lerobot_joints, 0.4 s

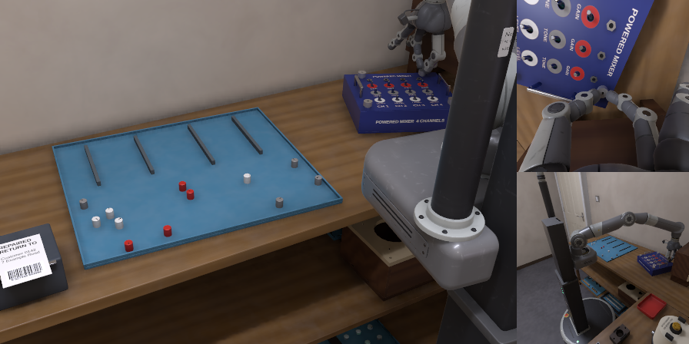R joints 20 68 -17 43 -7 83 -57, 734 -337 904, 0 0 -100, 100 2 0, 9, tips 0 -17 176, 30 124 158, 0 15 178, -30 125 157. Torso joints 787. Base. Camera -567 599 1549, 79 -28 -55, -33 -94 0
{"j1.pos": 20.3, "j2.pos": 68.4, "j3.pos": -16.8, "j4.pos": 43.4, "j5.pos": -7.4, "j6.pos": 82.7, "j7.pos": -57.0, "grip.pos": 6, "thumb_x.pos": 0.0, "thumb_y.pos": -16.6, "thumb_z.pos": 175.9, "index_x.pos": 30.3, "index_y.pos": 123.7, "index_z.pos": 158.0, "middle_x.pos": 0.0, "middle_y.pos": 15.4, "middle_z.pos": 178.1, "ring_x.pos": -30.3, "ring_y.pos": 124.9, "ring_z.pos": 156.8, "t1.pos": 787.4, "forward.pos": 0.0, "left.pos": 0.0, "turn_left.pos": 0.0}

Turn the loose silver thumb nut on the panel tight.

{"j1.pos": 23.3, "j2.pos": 67.2, "j3.pos": -8.4, "j4.pos": 43.7, "j5.pos": -15.4, "j6.pos": 82.5, "j7.pos": -97.9, "grip.pos": 5, "thumb_x.pos": 0.0, "thumb_y.pos": -17.2, "thumb_z.pos": 176.5, "index_x.pos": 30.3, "index_y.pos": 125.1, "index_z.pos": 157.3, "middle_x.pos": 0.0, "middle_y.pos": 14.0, "middle_z.pos": 177.4, "ring_x.pos": -30.3, "ring_y.pos": 125.7, "ring_z.pos": 156.5, "t1.pos": 787.4, "forward.pos": 0.0, "left.pos": 0.0, "turn_left.pos": 0.0}
